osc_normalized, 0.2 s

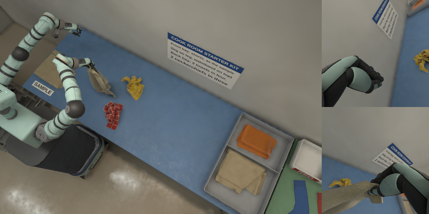R 495 -211 472, 9 -6 -99, 83 -55 11, 0, tips 11 34 105, 19 40 105, 4 44 106. L 647 0 473, 9 -7 -99, -76 64 -11, 0, tips 11 -37 103, 19 -41 105, 3 -42 105. Base. Camera 115 -969 1707, 28 19 -94, 51 -86 -2

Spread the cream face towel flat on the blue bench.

[0.000, 0.000, 0.000, 0.000, 0.000, 0.000, 1.00, 0.000, 0.000, 0.000, 0.000, 0.000, 0.000, 0.000, 0.000, 0.000, 0.000, 0.000, 0.000, 0.000, 0.000, 0.000, 1.00, 0.000, 0.000, 0.000, 0.000, 0.000, 0.000, 0.000, 0.000, 0.000, 0.000, 0.000, 0.000]
